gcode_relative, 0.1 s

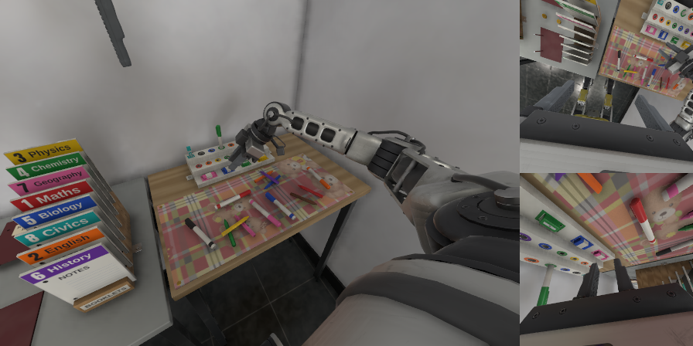R 558 -265 93, 39 51 -77, -87 47 -13, 28. L 432 -11 420, 0 0 -100, 0 -100 0, 110. Base. Head -36 40. Camera 109 -50 460, 62 -45 -64, -58 -81 0

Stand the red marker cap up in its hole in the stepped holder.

T1 G91 G1 X-14.1 Y7.5 Z-6.3 A-1.4 B2.0 C5.6 S27.8
